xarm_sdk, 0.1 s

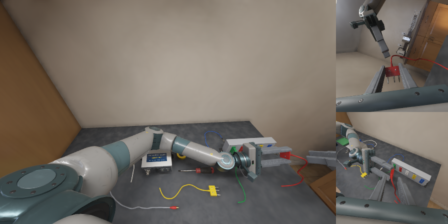R 607 -316 292, 25 69 -68, 88 -45 -14, 36. L 616 -258 248, 51 -85 14, -31 -33 -89, 44. Base. Head 29 38. Camera 132 39 694, 69 39 -61, 48 -87 0
right.set_servo_cartesian([607.5, -315.7, 291.9, -168.7, -46.2, 54.5])
right.set_gripper_position(238)
left.set_servo_cartesian([616.2, -257.7, 248.0, -81.3, -25.8, -152.5])
left.set_gripper_position(291)
base.move(0.0, 0.0, 0.0)
head.move(29.0, 37.5)

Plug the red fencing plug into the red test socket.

right.set_servo_cartesian([607.5, -315.6, 291.9, -168.7, -46.2, 54.5])
left.set_servo_cartesian([616.2, -257.7, 248.1, -81.3, -25.8, -152.5])
left.set_gripper_position(227)
base.move(0.1, 0.1, 0.0)
